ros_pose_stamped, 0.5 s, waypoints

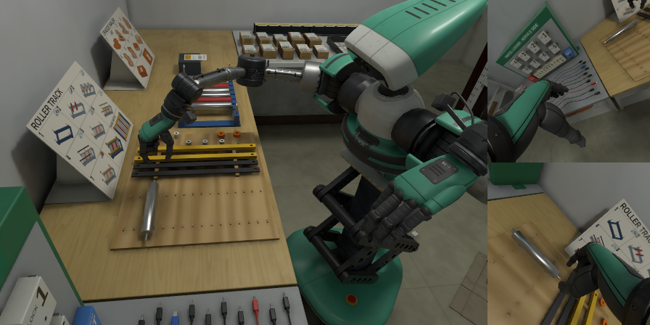R 706 -195 135, -3 -1 -100, 99 -10 -3, 22, tips 15 21 125, 15 72 125, 7 43 74, -10 40 66, -21 39 59. L 418 344 302, 0 1 -100, -99 16 0, 96, tips 15 12 123, 21 -106 124, 4 -106 125, -13 -107 122, -28 -104 102. Base. Camera 827 559 710, -36 -70 -62, -90 43 4
right_pose: {position: {x: 0.7058, y: -0.1954, z: 0.1354}, orientation: {x: -0.741, y: -0.671, z: 0.015, w: 0.006}}
right_gripper: {position: 0.0222}
right_thumb: {thumb_x: 0.0153, thumb_y: 0.0206, thumb_z: 0.1248}
right_index: {index_x: 0.0148, index_y: 0.0722, index_z: 0.1254}
right_middle: {middle_x: 0.0066, middle_y: 0.0433, middle_z: 0.0737}
right_ring: {ring_x: -0.0103, ring_y: 0.0401, ring_z: 0.0659}
right_little: {little_x: -0.0214, little_y: 0.0388, little_z: 0.0592}
left_pose: {position: {x: 0.4184, y: 0.3443, z: 0.3018}, orientation: {x: -0.646, y: 0.763, z: 0.003, w: 0.001}}
left_gripper: {position: 0.0960}
left_thumb: {thumb_x: 0.0151, thumb_y: 0.0120, thumb_z: 0.1231}
left_index: {index_x: 0.0211, index_y: -0.1057, index_z: 0.1242}
left_middle: {middle_x: 0.0040, middle_y: -0.1062, middle_z: 0.1253}
left_ring: {ring_x: -0.0125, ring_y: -0.1069, ring_z: 0.1215}
left_little: {little_x: -0.0281, little_y: -0.1044, little_z: 0.1022}
base: {forward: 0.0000, left: 0.0000, turn_left: 0.000}

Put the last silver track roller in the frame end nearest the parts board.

right_pose: {position: {x: 0.7549, y: -0.1305, z: 0.0939}, orientation: {x: -0.813, y: -0.582, z: 0.002, w: 0.005}}
right_gripper: {position: 0.0223}
right_thumb: {thumb_x: 0.0151, thumb_y: 0.0203, thumb_z: 0.1248}
right_index: {index_x: 0.0149, index_y: 0.0727, index_z: 0.1256}
right_middle: {middle_x: 0.0066, middle_y: 0.0441, middle_z: 0.0733}
right_ring: {ring_x: -0.0099, ring_y: 0.0403, ring_z: 0.0656}
right_little: {little_x: -0.0209, little_y: 0.0386, little_z: 0.0582}
left_pose: {position: {x: 0.4189, y: 0.3442, z: 0.3018}, orientation: {x: -0.646, y: 0.763, z: 0.002, w: 0.001}}
